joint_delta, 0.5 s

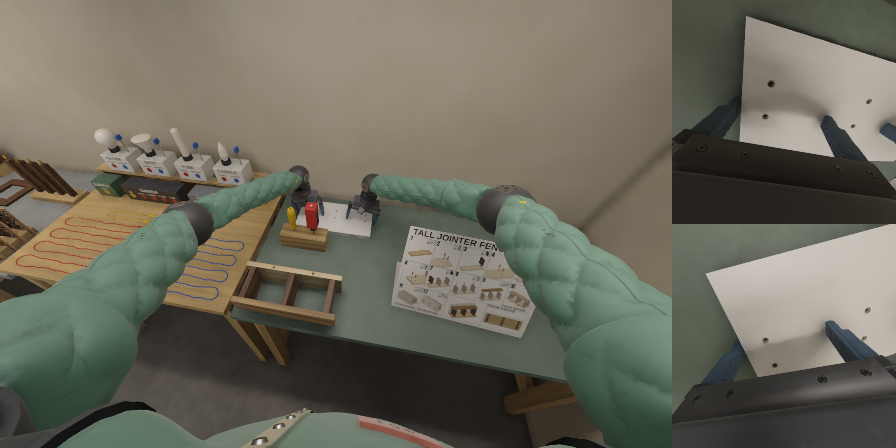R joints 70 15 -103 53 92 -57 -136, 945 -53 23, 2 16 -99, 12 98 16, 110. L joints 61 20 -78 47 -102 69 18, 971 181 24, -2 -16 -99, -11 -98 16, 110. Torso joints 903. Base. Camera 150 6 861, 67 4 -74, 7 -100 0

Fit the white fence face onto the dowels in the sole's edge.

R505500506511499498508500 L504503502517503505512499 B500500500
